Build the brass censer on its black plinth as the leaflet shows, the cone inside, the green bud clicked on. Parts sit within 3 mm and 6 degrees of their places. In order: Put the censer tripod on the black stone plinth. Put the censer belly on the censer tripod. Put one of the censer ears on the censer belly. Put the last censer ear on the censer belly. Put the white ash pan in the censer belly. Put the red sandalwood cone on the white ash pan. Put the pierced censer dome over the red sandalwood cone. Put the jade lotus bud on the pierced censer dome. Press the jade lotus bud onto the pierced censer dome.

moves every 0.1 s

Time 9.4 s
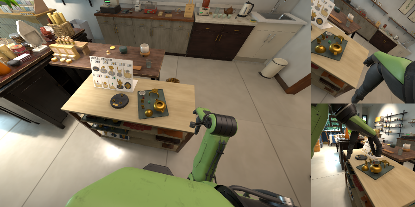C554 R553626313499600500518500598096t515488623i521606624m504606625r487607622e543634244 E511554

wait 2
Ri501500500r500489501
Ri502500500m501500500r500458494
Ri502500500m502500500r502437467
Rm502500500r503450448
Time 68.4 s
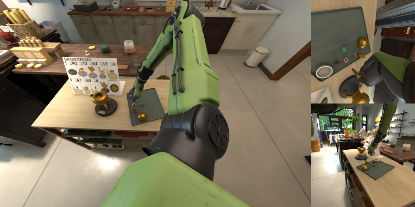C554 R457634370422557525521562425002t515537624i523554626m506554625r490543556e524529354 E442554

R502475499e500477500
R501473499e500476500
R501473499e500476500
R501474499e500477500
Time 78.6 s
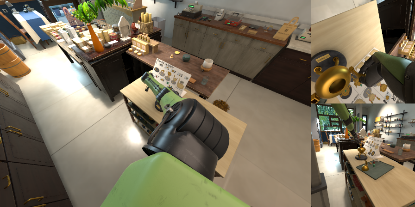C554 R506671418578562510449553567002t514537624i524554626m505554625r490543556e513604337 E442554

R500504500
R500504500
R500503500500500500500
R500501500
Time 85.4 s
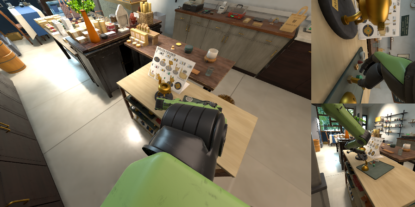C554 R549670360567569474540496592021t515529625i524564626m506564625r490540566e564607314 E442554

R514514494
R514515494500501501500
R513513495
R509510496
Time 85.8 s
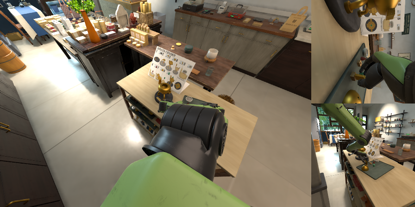C554 R554676358567570473541497591021t515529625i524564626m506564625r490540566e566607312 E442554

R505505498
R502502499
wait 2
Rt500507500i500494500m500495500
hold
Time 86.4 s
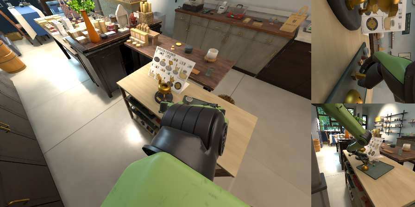C554 R555677358566570473541497591018t515530625i524563626m506563625r490540566e566607311 E442554

Rt500507500i500494500m500495500
Rt500506500i500494500m500495500
Rt500506500i500494500m500495500
Rt500501500i500496500m500495500
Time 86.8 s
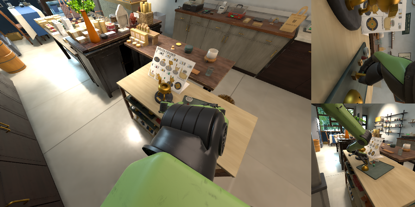C554 R555677358566570473541497591005t515537626i524557626m506557626r490540566e566607311 E442554

Rt501508497i499496498m500498498
Rt502517494i498492497m500495497r500500498
Rt503526490i497489495m500492495r500500497
Rt503526490i497487495m499489495r500500497
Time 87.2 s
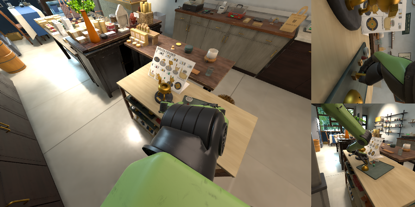C554 R555677358566570473541497591003t515538625i524556626m507557625r490540564e566607311 E442554

Rr500500497
Rr500500497
Rr500500497
hold
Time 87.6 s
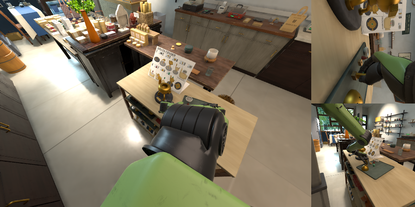C554 R555677358566570473541497591002t515539625i525556626m506557625r490540560e566607311 E442554

Rr500501497
R499494499501500499500
R498484499502499497500
R493473501502497496500m500489494r500501498
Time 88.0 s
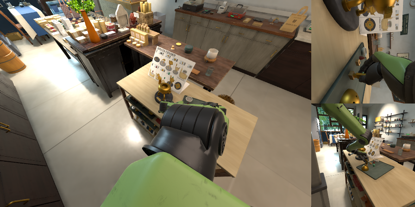C554 R554672358568569475540495592002t515539625i525556626m506557625r490541558e567606312 E442554

R485465505501493497500
R475463510499489498500
R466466516498485501500
R461470519497483503500
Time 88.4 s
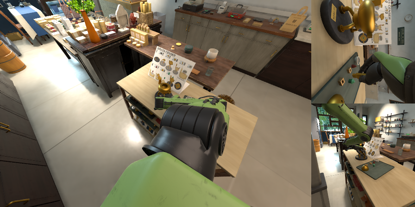C554 R543658363572568486523495597002t515539625i525556626m507557625r490542556e567601318 E442554

R459471519496481503500
R459472517496481502500
R458471516497481502500
R457471515497481502500
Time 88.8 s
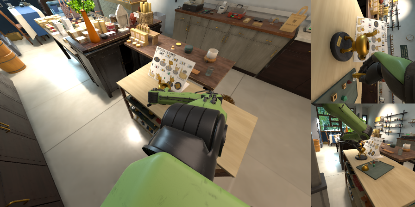C554 R529648370572570500500500600002t515539625i525556626m507557625r490542556e564599324 E442554

R457471515498480502500
R458472514498480502500
R457472513499480502500
R457472512499479501500
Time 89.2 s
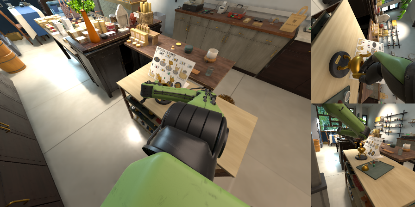C554 R511636377567572518472503596002t515539625i525556626m507557625r490542556e558599328 E442554

R457472511499479500500
R456472510500479500500
R456472509500479500500
R456473508501479499500
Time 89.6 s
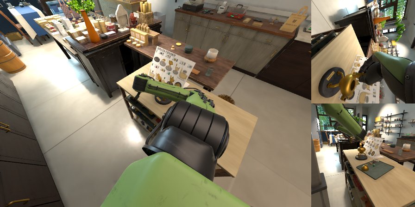C554 R491624383558572538442504581002t515539625i525556626m507557625r490542556e549603331 E442554

R456474508502479498500
R458475507502480498500
R460477506502482498500
R467481504502485498500t504524489i496487494r500501500
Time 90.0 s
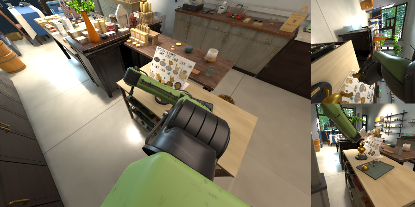C554 R473614386548569554423504563002t515539625i525556626m507557625r490542556e535608331 E442554

R475486503502489498500
R485491501502493499500
R493496500
hold
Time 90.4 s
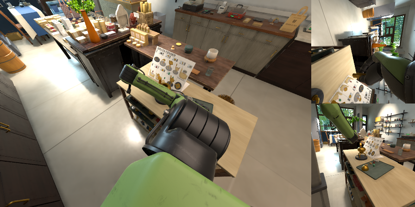C554 R468611387544567560417504556002t515539624i524556626m507557625r490543556e529610331 E442554

hold
R500499500500500500500 B500500499
B500500491
B500500475
R502500499 B500500456
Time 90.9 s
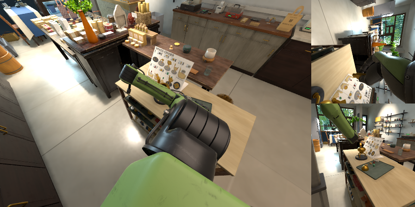C554 R468610387544567560417504556002t515539624i524556626m507557625r490543556e530610331 E442554

B500500442
R502500500 B500500433
B500500430
R500499500500500500500 B500500433
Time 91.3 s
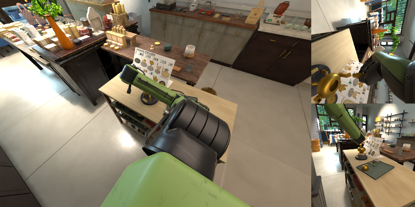C554 R468611387544567560417504556002t515539624i524556626m507557625r490543556e529610331 E442554

R500499499 B500500443
B500500457
R499500499 B500500475
hold
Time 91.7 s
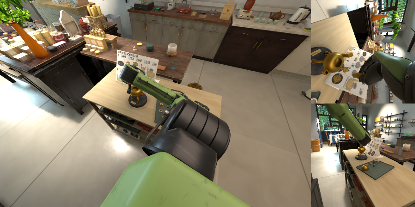C554 R468611387544567560418504556002t515539624i524556626m507557625r490543556e530610331 E442554

R498499499
R498499500
hold
hold
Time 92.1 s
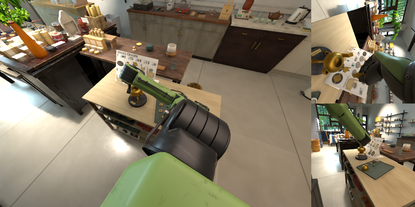C554 R468611387544567559417504556002t515539624i524556626m507557625r490543556e529610331 E442554

hold
R502506500502500503500
R504512500503500506500
R508515501502500505500
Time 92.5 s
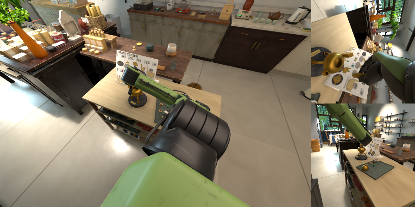C554 R469613387541568561417500556002t515539624i524556626m507557625r490543556e534609331 E442554

R508514501
R505510500
hold
hold
